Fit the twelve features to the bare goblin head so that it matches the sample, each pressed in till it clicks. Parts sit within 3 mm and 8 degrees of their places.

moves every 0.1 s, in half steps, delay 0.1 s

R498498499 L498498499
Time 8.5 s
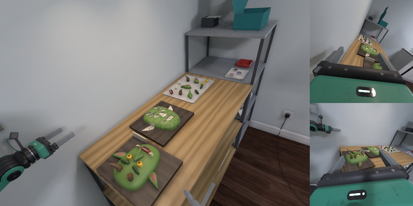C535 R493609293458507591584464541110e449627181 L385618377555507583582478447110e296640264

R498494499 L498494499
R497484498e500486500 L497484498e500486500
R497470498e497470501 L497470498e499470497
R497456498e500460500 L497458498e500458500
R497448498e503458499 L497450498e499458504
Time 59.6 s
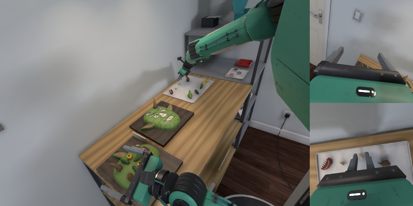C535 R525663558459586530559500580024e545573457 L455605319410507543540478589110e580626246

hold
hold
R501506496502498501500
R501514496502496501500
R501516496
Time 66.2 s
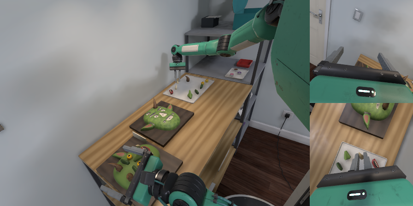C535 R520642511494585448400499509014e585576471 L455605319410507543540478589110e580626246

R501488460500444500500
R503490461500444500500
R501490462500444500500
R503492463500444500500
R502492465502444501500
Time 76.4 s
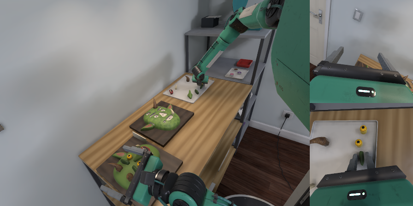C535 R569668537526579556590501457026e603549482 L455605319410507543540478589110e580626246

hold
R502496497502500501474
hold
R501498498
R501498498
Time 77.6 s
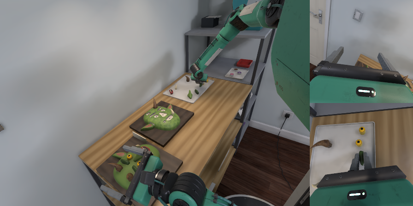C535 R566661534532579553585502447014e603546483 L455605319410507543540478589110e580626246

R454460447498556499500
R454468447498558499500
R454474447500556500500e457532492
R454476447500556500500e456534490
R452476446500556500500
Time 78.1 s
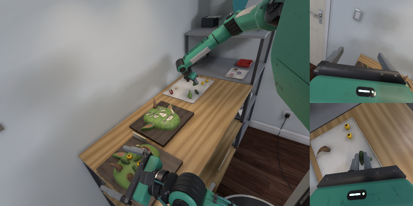C535 R554652520553579530547502412014e595553482 L455605319410507543540478589110e580626246

R453480444500556500500
R452482443500556500500
R449484444500556500500
R450486445500554500500
R449486444500556500500
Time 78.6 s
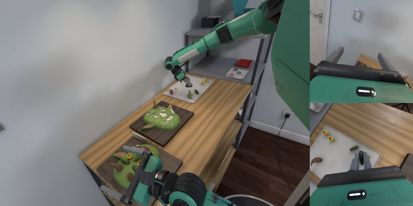C535 R539647505560580498495502400014e585562478 L455605319410507543540478589110e580626246

R449488444500556500500
R447490442500556500500
R446490444500554500500
R445490446499556502500
R443492445499558502500e484512492
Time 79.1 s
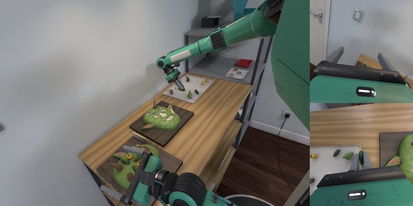C535 R524645490551580468445502417014e577568474 L455605319410507543540478589110e580626246

R447494447500556500500
R442494446500556500500
R442496446499556502500
R443498449499556502500
R443500449500558500500
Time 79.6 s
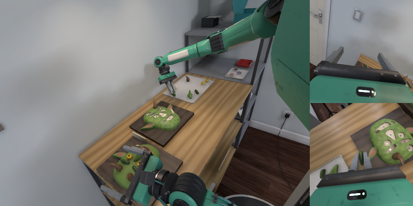C535 R508644476527580446410501457014e576572472 L455605319410507543540478589110e580626246

R442502451500558500500
R442504451499556502500
R443508452499556502500
R445516453499554502500e513516495
R449522458500550500500
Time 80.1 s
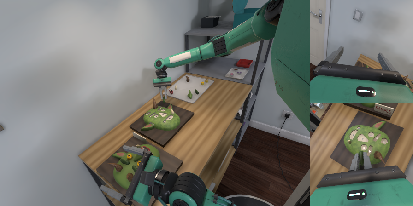C535 R491646463495580440400501509014e580576470 L455605319410507543540478589110e580626246

R464524471500536500500
R482524483502520501500
R493516493502508501500
R499504497
hold
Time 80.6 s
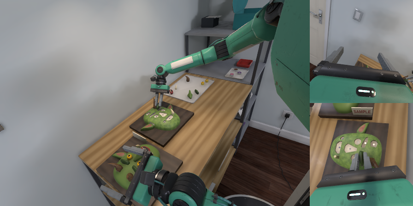C535 R482652457478580443407501537014e581580468 L455605319410507543540478589110e580626246

hold
R507500500
R511504502502500501500
R509506501
R506506499
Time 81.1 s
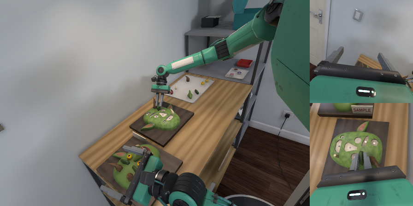C535 R484653457478580444407500537014e582580468 L455605319410507543540478589110e580626246

R502510497
R501512496
R502512497
R504512498
R504508498
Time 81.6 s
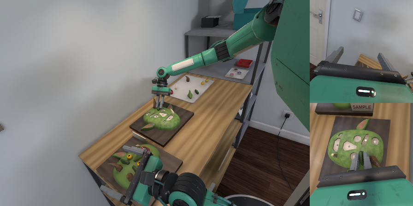C535 R484656457478580444407500537014e582582467 L455605319410507543540478589110e580626246

R502502497
hold
hold
R502506497
R502512497
R502514497
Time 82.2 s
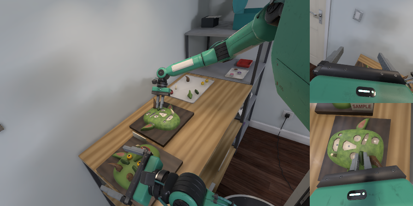C535 R484657457478580444407500537014e581582467 L455605319410507543540478589110e580626246

R504518498
hold
R504516498
R504508498
R504502498
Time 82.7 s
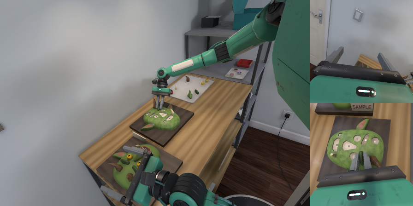C535 R484657457477579443407500537014e581583466 L455605319410507543540478589110e580626247

R504496498
R504492498
hold
hold
R504492498501498498510
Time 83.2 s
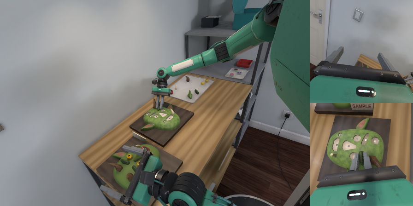C535 R484657457478580444407500537014e582582467 L455605319410507543540478589110e580626246

R504492498500498500507
R503492499500500500500
R501498498
R503488499
R509470504504498498500
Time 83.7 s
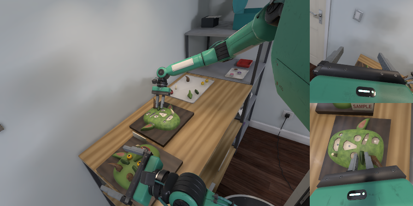C535 R484656457478580444407501537021e581582467 L455605319410507543540478589110e580626246

R528456519512494496500
R554452539524486492500
R577460557536480490505
R595472574544476489500
R605488583548474489500
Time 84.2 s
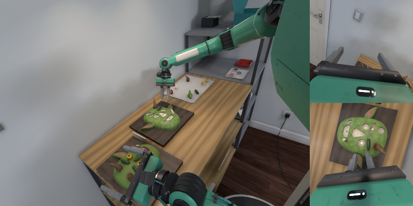C535 R497646468489591461403500526026e589570475 L455605319410507543540478589110e580626246

R608498587550474490500
R601504586551476493500
R600510585551476496500
R601516586552474499500
R600520585552474501500
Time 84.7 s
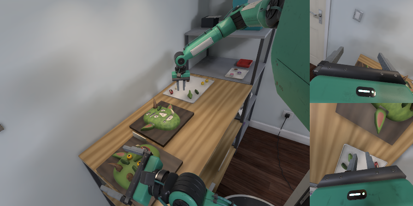C535 R525647492500600508400500502026e603546483 L455605319410507543540478589110e580626246

R596526582551474503500
R590532578549476506500
R581538569543480508500
R563540553534484506500
R542538534523488506500
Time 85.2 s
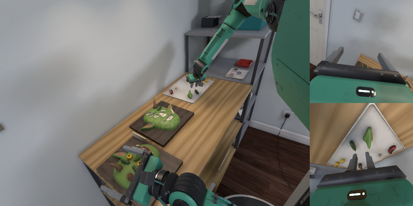C535 R549656514489586549402500479026e607532484 L455605319410507543540478589110e580626246

R524532518512494503500
R512522508506498502500
R504510501504500501500
hold
R501496498
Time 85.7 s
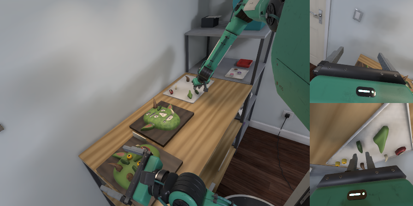C535 R554663518485581556403500474026e609538483 L455605319410507543540478589110e580626246

hold
R502502501
R502510504
R501514503
R502514501501502498500
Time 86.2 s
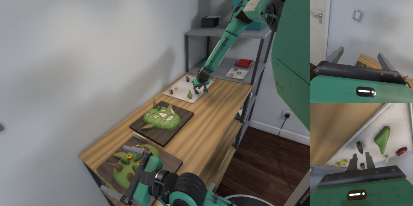C535 R554664519485581556403500474026e609540483 L455605319410507543540478589110e580626246

R503514499
R501510498
R499504497
hold
R501498498
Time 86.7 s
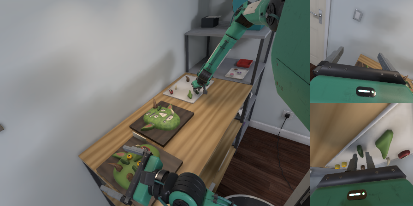C535 R554668519486581557403501475026e609544483 L455605319410507543540478589110e580626246

R503498499502500501474
hold
R502498497
hold
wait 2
R499480494500498500500
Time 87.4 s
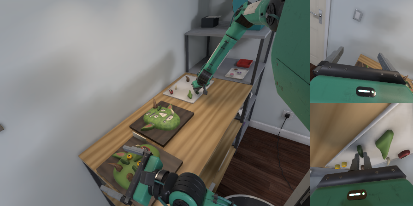C535 R554668519486581557403500475014e609544482 L455605319410507543540478589110e580626246

R494460491500494500500
R481440482500488500500
R465430469500478500500
R445426453500464500500
R429430437499454502500
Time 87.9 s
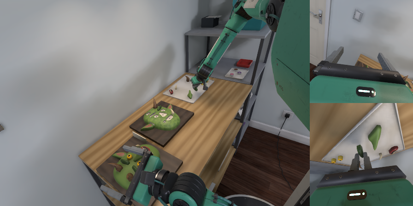C535 R549656516480581555406501466014e608533484 L455605319410507543540478589110e580626246

R422442430499450502500
R415450426500446500500
R413458424500444500500
R415466423499444502500
R417472422499446502500
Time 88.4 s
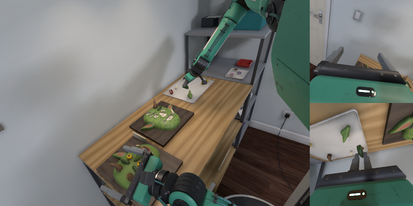C535 R527642497458581540433501426014e606524484 L455605319410507543540478589110e580626246

R417476422499446502500
R419480423501446503500
R419484423501446503500
R418488421502446501500
R422494423502446501500
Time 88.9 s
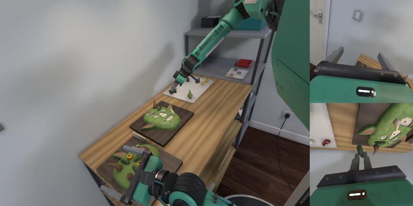C535 R504637476444582513478501402014e607536484 L455605319410507543540478589110e580626246

R422500423500444500500
R423506421499446502500
R424514420501446503500
R431524424502448501500
R443532437502456501500
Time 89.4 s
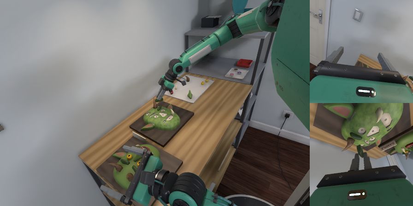C535 R482639455445582484529500404014e596558480 L455605319410507543540478589110e580626246

R460538456502470501500
R479536474502482501500
R493528486
R501514496
R503504499500500500500
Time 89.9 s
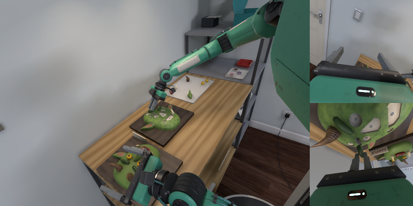C535 R471649444451582470552500415014e585572474 L455605319410507543540478589110e580626246

hold
hold
R502504501501500498500
R501510503504500498500
R502516501
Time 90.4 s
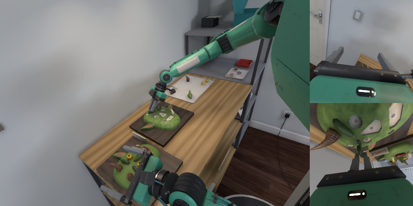C535 R472650445451582470552500415014e585573473 L455605319410507543540478589110e580626246

R503520499
R502520497
R501514498
R501512498
R502512497
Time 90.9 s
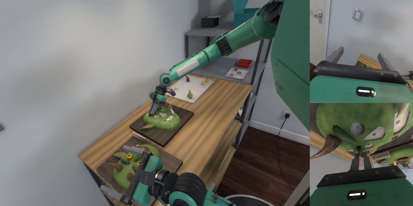C535 R472655445452583471552501415014e584575472 L455605319410507543540478589110e580626246

hold
hold
R501504498
hold
hold
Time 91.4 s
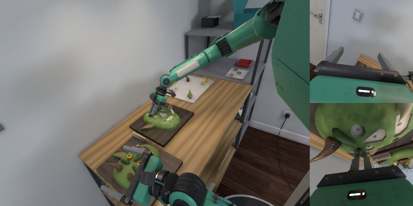C535 R472657445451582471552501415014e583576471 L455605319410507543540478589110e580626246

R501508498
R501512498
R501516498
R501518498
R501520498
R502516497
